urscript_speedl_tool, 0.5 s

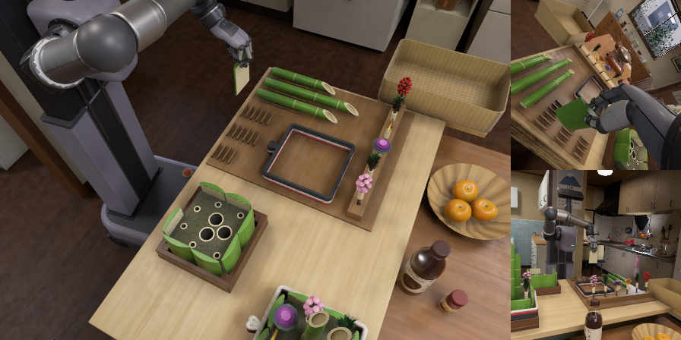R -66 635 756, -1 100 0, 89 1 -46, 7, tips 13 30 104, 20 50 105, 5 49 105, -8 34 49. Base. Camera 851, -4 83 56, 100 4 0

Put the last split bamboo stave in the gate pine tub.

speedl(in_tool([-0.242, 0.027, -0.007, 0.00, 0.00, 0.00]), a=5)
rq_move(255)
set_thumb([0.000, 0.000, 0.000])
set_index([0.000, 0.000, 0.000])
set_middle([0.000, 0.000, 0.000])
set_ring([0.000, 0.002, -0.003])
set_base([0.000, 0.000, 0.000])
